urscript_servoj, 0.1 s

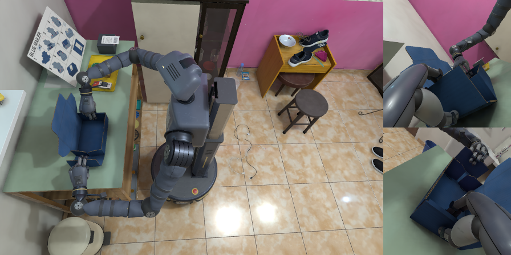R joints 68 37 -71 82 108 -69 -62, 544 -98 49, 0 9 -100, -11 99 9, 4, tips 16 35 124, 22 55 124, 7 54 123, -10 44 56, -22 41 50. L joints 21 31 -5 82 120 -79 -79, 523 187 78, 16 -79 -59, -11 58 -81, 43, tips 13 -14 124, 23 -72 125, 6 -72 124, -10 -40 59, -21 -40 53. Torso joints 604. Base. Camera 88 562 1184, -8 -47 -88, -100 1 8
servoj([1.1825, 0.6463, -1.2425, 1.4243, 1.8802, -1.1976, -1.0743]) # right
rq_move(244) # right
set_thumb([0.016, 0.035, 0.124]) # right
set_index([0.022, 0.055, 0.124]) # right
set_middle([0.007, 0.054, 0.123]) # right
set_ring([-0.010, 0.044, 0.056]) # right
set_little([-0.022, 0.041, 0.050]) # right
servoj([0.3643, 0.5456, -0.0952, 1.4246, 2.0958, -1.3721, -1.3815]) # left
rq_move(141) # left
set_thumb([0.013, -0.014, 0.124]) # left
set_index([0.023, -0.072, 0.125]) # left
set_middle([0.006, -0.072, 0.124]) # left
set_ring([-0.010, -0.040, 0.059]) # left
set_little([-0.021, -0.040, 0.053]) # left
set_torso([0.604])
set_base([0.000, 0.000, 0.0000])

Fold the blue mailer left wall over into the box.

servoj([1.1701, 0.6352, -1.2439, 1.4029, 1.8905, -1.1970, -1.0873]) # right
rq_move(255) # right
set_thumb([0.018, 0.060, 0.114]) # right
set_index([0.021, 0.046, 0.120]) # right
set_middle([0.006, 0.047, 0.119]) # right
set_ring([-0.010, 0.043, 0.056]) # right
set_little([-0.021, 0.041, 0.050]) # right
servoj([0.3672, 0.5258, -0.1040, 1.4106, 2.0972, -1.3711, -1.3935]) # left
rq_move(178) # left
set_thumb([0.016, -0.018, 0.124]) # left
set_index([0.023, -0.071, 0.125]) # left
set_ring([-0.010, -0.041, 0.060]) # left
set_little([-0.021, -0.040, 0.054]) # left
